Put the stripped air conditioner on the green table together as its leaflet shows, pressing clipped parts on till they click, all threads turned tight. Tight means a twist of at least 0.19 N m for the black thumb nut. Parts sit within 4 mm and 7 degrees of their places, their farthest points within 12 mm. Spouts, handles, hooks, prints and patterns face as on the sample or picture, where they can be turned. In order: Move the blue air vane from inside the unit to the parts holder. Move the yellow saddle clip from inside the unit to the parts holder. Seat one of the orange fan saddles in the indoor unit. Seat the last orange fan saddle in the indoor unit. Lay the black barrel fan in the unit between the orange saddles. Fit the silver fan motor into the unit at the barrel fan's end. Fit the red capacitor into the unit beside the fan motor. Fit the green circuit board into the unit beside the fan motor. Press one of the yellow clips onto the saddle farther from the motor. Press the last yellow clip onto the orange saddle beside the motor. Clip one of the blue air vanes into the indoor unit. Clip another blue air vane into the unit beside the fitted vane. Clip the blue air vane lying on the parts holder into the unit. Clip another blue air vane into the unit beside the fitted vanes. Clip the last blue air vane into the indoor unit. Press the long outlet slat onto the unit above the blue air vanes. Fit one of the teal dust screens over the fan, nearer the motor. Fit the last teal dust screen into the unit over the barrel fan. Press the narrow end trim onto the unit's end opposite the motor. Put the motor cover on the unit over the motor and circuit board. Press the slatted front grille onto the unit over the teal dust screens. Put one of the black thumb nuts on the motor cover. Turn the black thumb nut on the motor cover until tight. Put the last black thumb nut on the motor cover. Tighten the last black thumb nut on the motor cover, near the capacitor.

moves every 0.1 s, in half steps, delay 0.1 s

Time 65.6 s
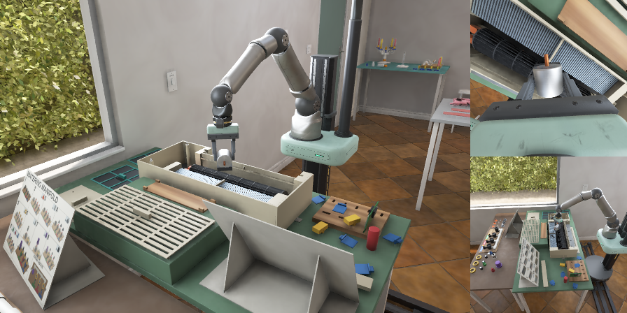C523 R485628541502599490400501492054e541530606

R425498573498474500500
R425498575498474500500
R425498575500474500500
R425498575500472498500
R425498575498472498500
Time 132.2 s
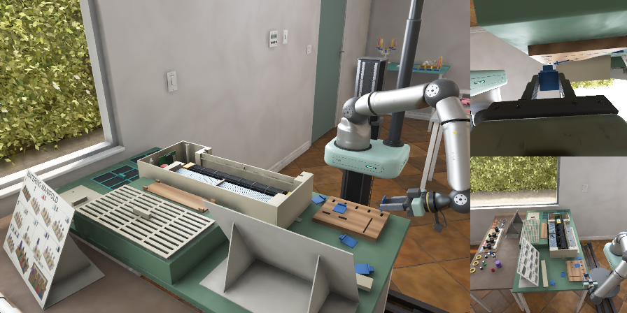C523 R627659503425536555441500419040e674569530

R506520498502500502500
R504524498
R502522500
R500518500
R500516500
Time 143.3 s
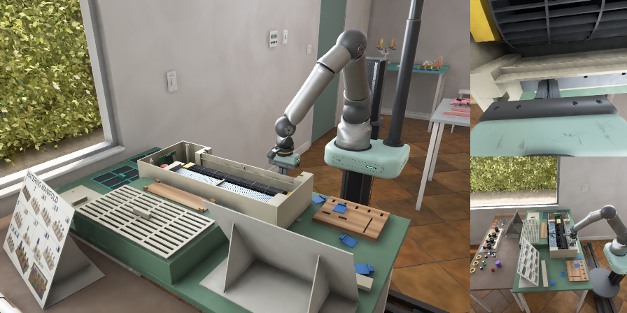C523 R546658542500600500419500559003e603531558

hold
R500496502498500504513
R500500502
hold
hold
hold
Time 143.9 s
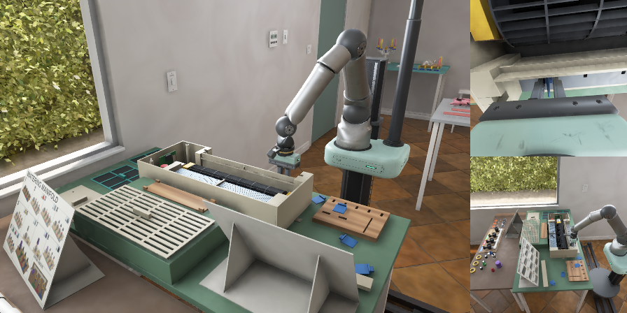C523 R546658542499600500419499559016e603530558

R500488500
R500472500
R500450500
R502436496500498500503
R511432482506492504500
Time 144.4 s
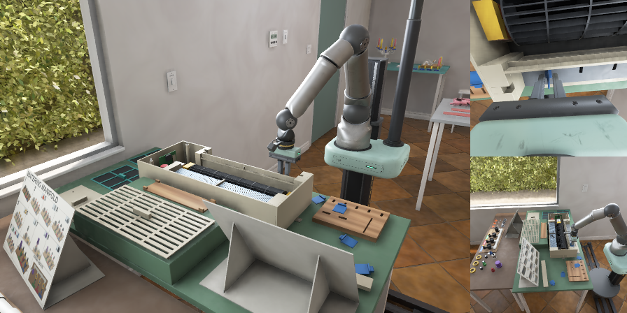C523 R546648542498600499419499559019e608525563

R519434465512482508505e560482504
R534442443518472513500
R543454430523464517513
R545464422527458517500
R547472420529458517516
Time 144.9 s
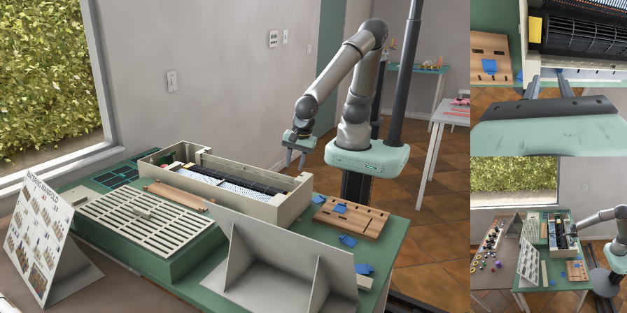C523 R555633526484597515407480531037e625523560

R549484418531458515500
R551494416536456513500
R549498416538456511500e554552434
R549498416540458511500
R549502416542462510500
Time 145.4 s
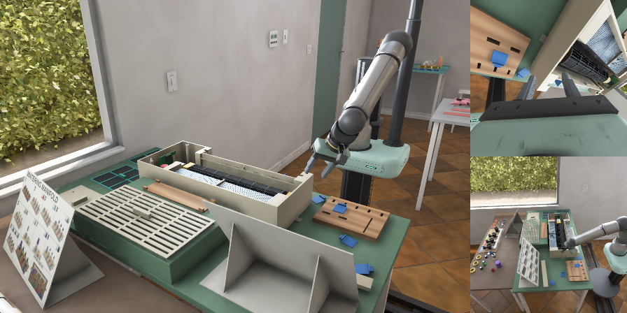C523 R569630502461585535408465482053e640535544

R547512420544464506500
R543536430544466504500
R538560437542470502500
R532576447540474501500
R528582453538478501500
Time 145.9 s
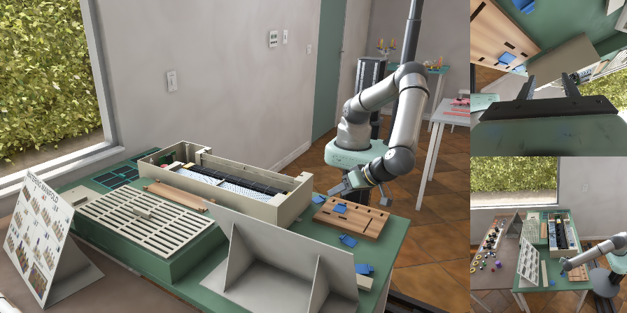C523 R581642483445565552421479443053e646561525

R526582457536480499500
R522580459534480499500
R519564467528482499500
R515546475520488501500
R507526486510494500500
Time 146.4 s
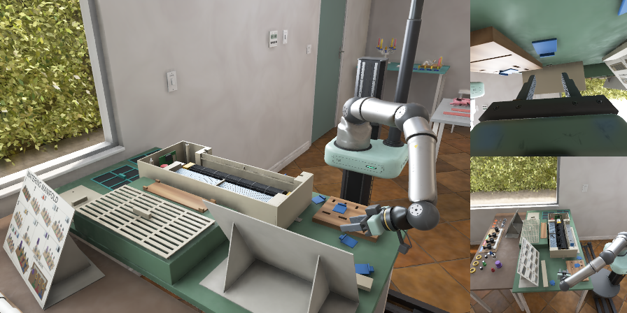C523 R587661473436548559432499427053e644590516

R500512494504496500500
R500500500
hold
hold
hold
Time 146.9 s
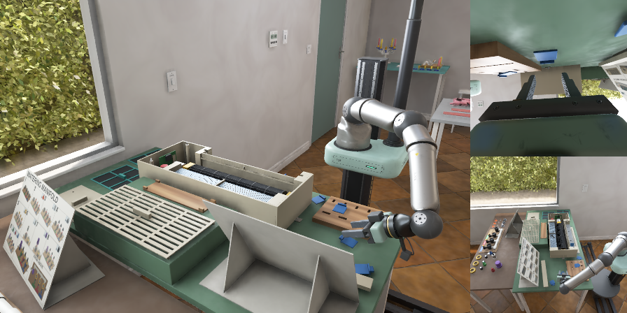C523 R587662472434547559433500426053e644592515

hold
R502510500
R502520498
R502534498
R502542500
R500534500
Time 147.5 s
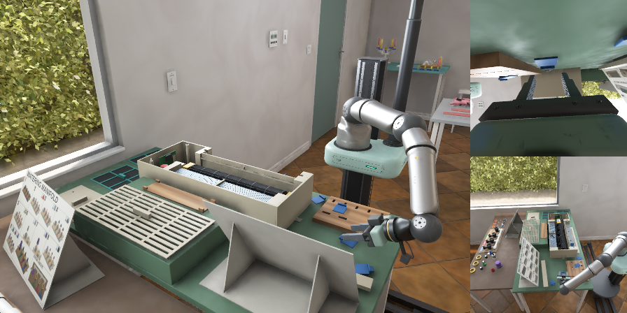C523 R587668472435547559433500426053e644597515

R500522500
R500510500
hold
R500500500500502500460
R500500500500502500460
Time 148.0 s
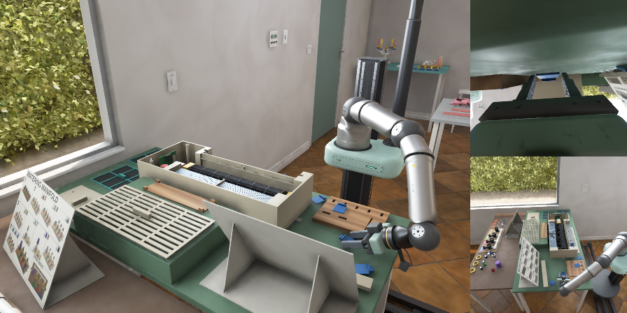C523 R587672472435547559433500426053e643600514

R500500500500500500460
hold
hold
hold
R500488500
R502474502500500498500
